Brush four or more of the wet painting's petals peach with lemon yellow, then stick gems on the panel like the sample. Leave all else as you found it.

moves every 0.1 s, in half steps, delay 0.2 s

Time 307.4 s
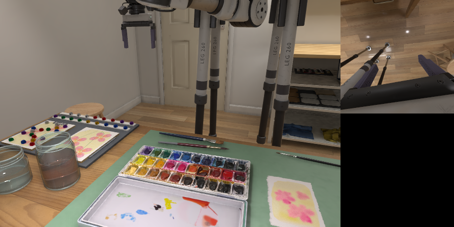C522 R467530512500600500404500530110e492483424

B495485500
hold
hold
hold
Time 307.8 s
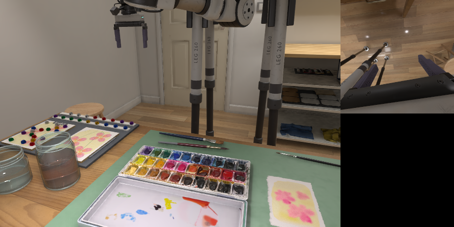C522 R459530517500600500404500530110e483483430

hold
hold
hold
hold
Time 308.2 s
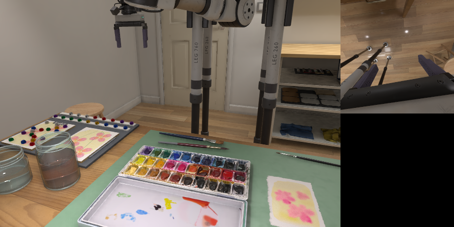C522 R460530517500600500404500530110e483483430

R506504487498496500460
R512510469494488497460
R521520444491478495460
R530526425487472492500
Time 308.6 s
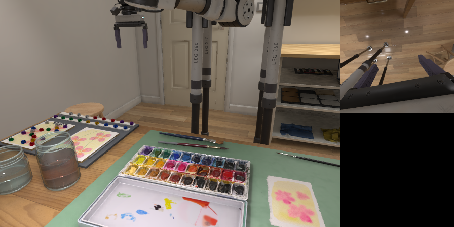C522 R460531515500600499404500528110e483483429

R536530412485468492460
R538532410485466492460
R538532410485466490460e557470447
R538532410485466490465e561462451
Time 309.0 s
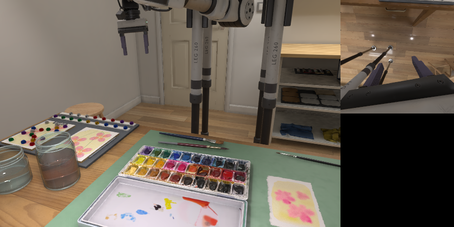C522 R466536500506599491400506508070e490483421

R536530410485466490500
R536530410485466492500
R538530410483466492500
R538530412483466492500
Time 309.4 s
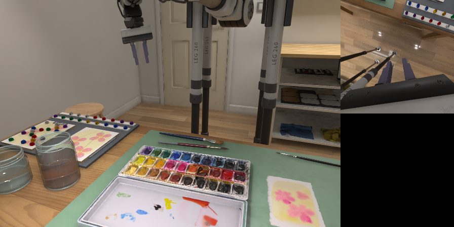C522 R473542484514598484402512486027e502478410

R538530412485466490500
R538530410485466490500
R538530410485466492500
R537528414483466492500
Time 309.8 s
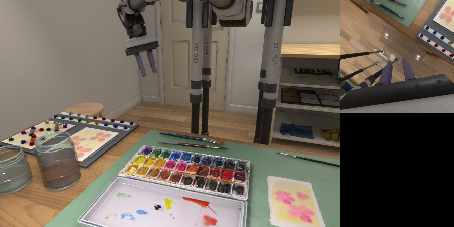C522 R482549463526594478411515458027e514478402

R537528414483466492500
R535530414485466492500
R535530414485466492500
R535530414485466492500
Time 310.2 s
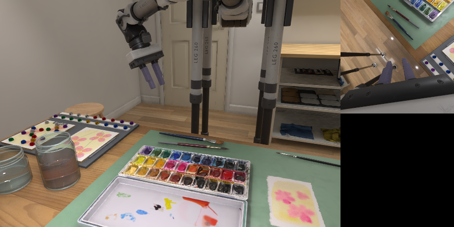C522 R490555445537590476424514436027e526477396

R537530414485466492500
R537530414485466492500
R537530414483466492500
R535528416483466490500
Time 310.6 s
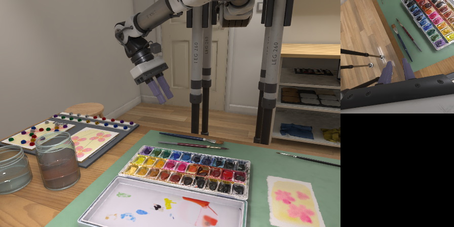C522 R497562427548585477443510418027e537478393

R535528418485466492500
R532528421487468492500
R526522439489476495500
R517514460493484495500
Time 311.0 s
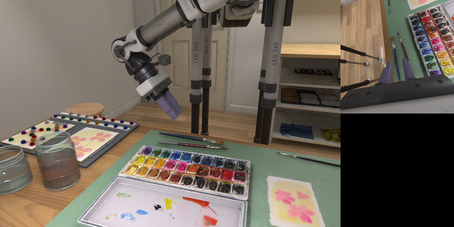C522 R504567411558580481463504407027e544479391

R507506481
R501502494498498500500
hold
hold
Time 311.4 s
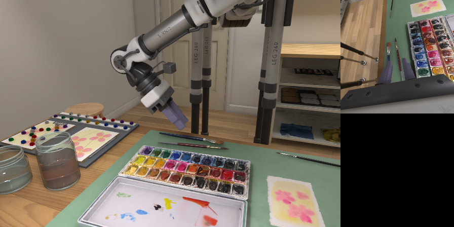C522 R508570402563576484475500403027e547480390

R500500500
hold
hold
R500502500
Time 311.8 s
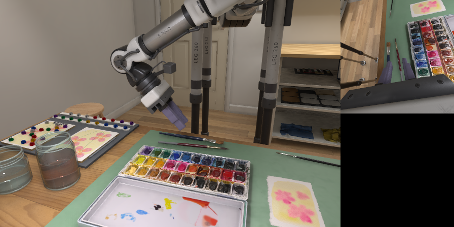C522 R508570402562577484475500403027e547480390

R502506500
R502512498
R502512498
R502512498500502500500
R502510500
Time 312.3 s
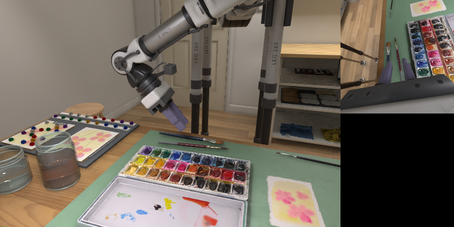C522 R508571402562577484475500403027e547481390

R504512501
R502512498
R502512498
R502512498
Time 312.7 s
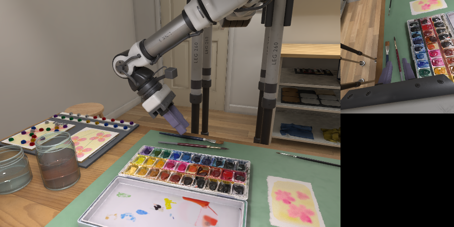C522 R509574402562576483474500403027e547482390

R504512499
R502512498
R502510498
R502510500500502500500
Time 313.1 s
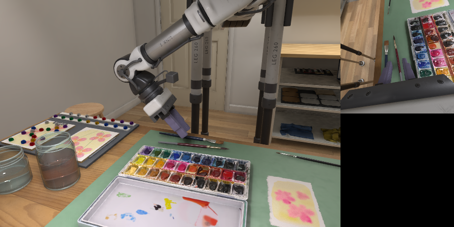C522 R509576401562576483474500403027e547484390

R502512500
R502512500
R502512498
R502512498
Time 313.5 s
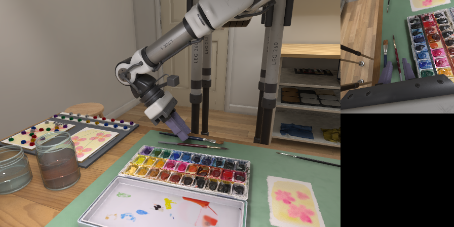C522 R510578401562576483473500404027e546485390

R502512500
R502510500
R500510500e506514497
R500512500e506514497
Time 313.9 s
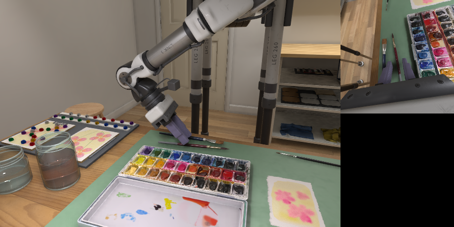C522 R510581401562576483473500404027e546487389

R500512500e502510498
R500512500e496508499
R498510500e496504499
R500508500
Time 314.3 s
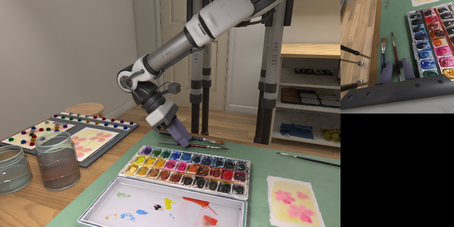C522 R510583401562576483473500404027e547489389

R500508500
R500500500
hold
hold
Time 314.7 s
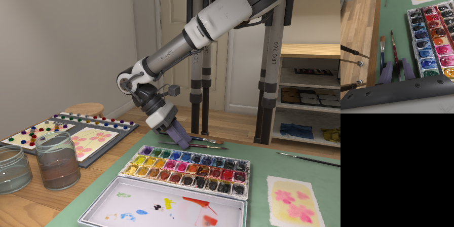C522 R510584401562576483473500404027e546490389

hold
hold
hold
R502500500502500500494
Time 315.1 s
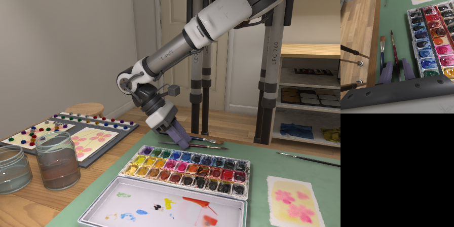C522 R510584401562576483473500404027e546490389

hold
hold
hold
R498500500500500500478
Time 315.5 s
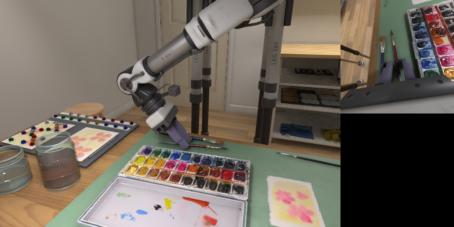C522 R510584401562577483473501404027e546490389

hold
hold
hold
hold
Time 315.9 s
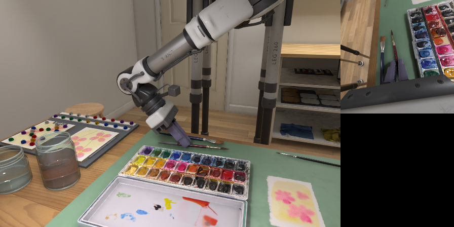C522 R510584401562577483473501404007e546490389

hold
R502482500
R500464500500502502500
R494444497503510504500
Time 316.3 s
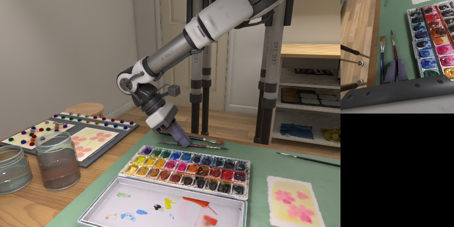C522 R510584401562577483473501404007e546490389

R488438496511520505500
R482446496515528506500
R480464495517532508500
R478476495519532509500
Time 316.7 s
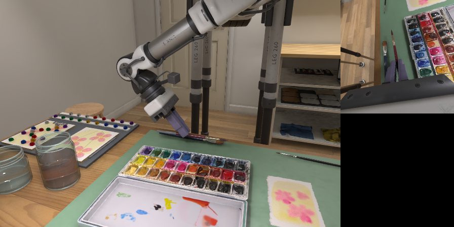C522 R509575401559579482467503406007e550482390

R478482495519532509500
R478486497519532510500
R478488497519532510500
R478488497519532510500
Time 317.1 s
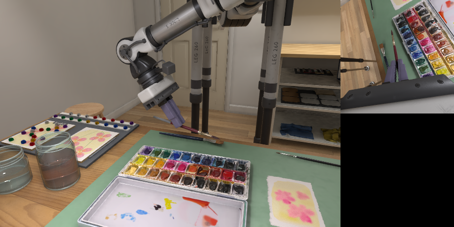C522 R505568400550584480446512417007e553478390

R478490497519534510500
R478490497519534510500
R478490497517532510500
R478488499517532510500
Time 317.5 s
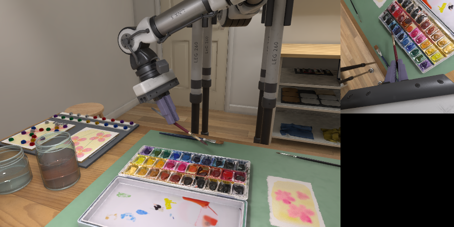C522 R500566399539590481427517434007e558477390

R478488499519532509500
R480490499519532509500
R480490499519532510500
R480488499519532510500
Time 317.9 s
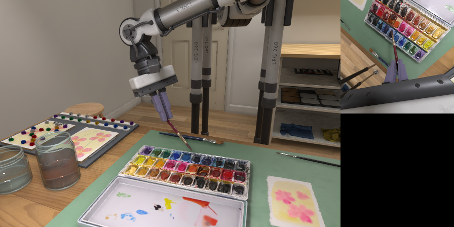C522 R496564399528595485413519455007e563477390

R478488499519534510500
R478488499519534509500
R480488499519532510500
R480488499517532510500
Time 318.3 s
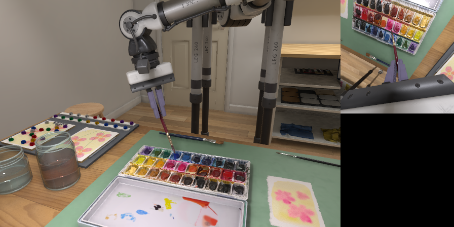C522 R492561399520598491405517475007e567479390

R480488501517532510500
R480488501519532509500
R480488499519532509500
R482488500517532508500
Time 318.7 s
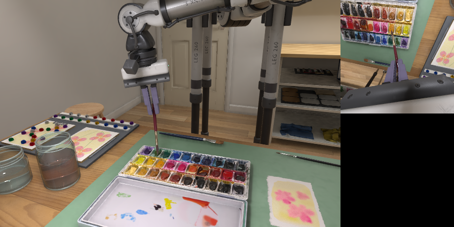C522 R488559399511599501401511504007e569483390

R482488502517530510500
R486490502513524508500
R492492499509516505500
R496496499
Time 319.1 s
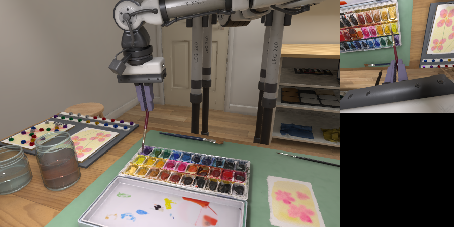C522 R484556399507599512404503527007e569487389

R498500500502502500500
hold
R500500500
hold
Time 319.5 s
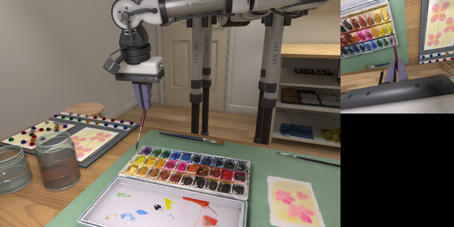C522 R482555399505599516406500534007e569488389

hold
R505504495
R509510491
R511518489
R509524493
R504526499
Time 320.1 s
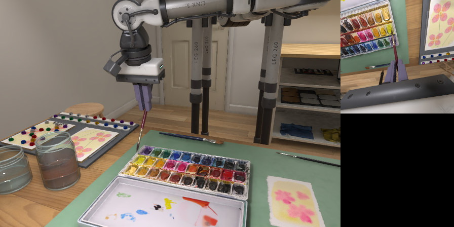C522 R483556398506599516406500534007e570489389

R502522502
R503512510500502500500
R504504515
R500500502
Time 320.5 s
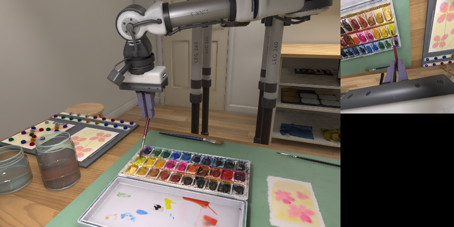C522 R485561397506599516406500534007e571491389

R496500485
R499500494
R505500511
R501498504
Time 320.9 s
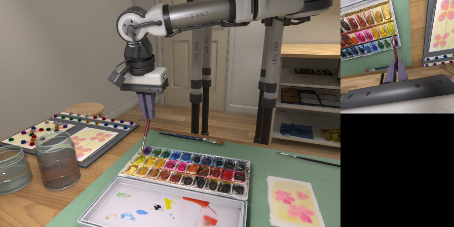C522 R485562398506599516406500534007e571491389

R495498489
R497500496
R504500513
R501500504
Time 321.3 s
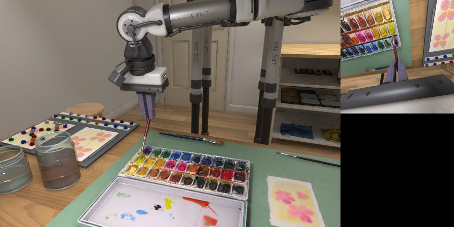C522 R485561397506599516406500534007e571491389

R495500489
R499500496
R505500511
R501500504
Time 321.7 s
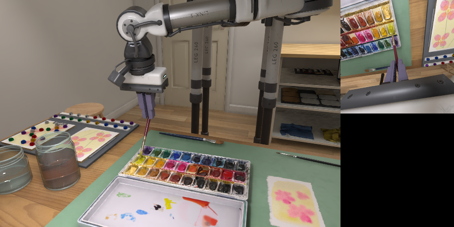C522 R485561397506599516406500534007e571491389

R495500489
R499500496
R505500511
R501500504
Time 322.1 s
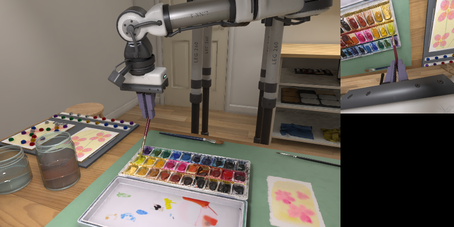C522 R485561397506599516406500534007e571491389

R495500489
R499500496
R505500511
R501500504
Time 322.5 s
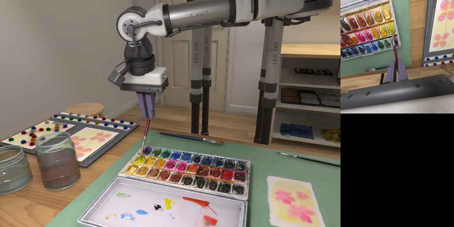C522 R485561398506599516406500534007e571491389

R495500489
R499500496
R504500513
R505500511
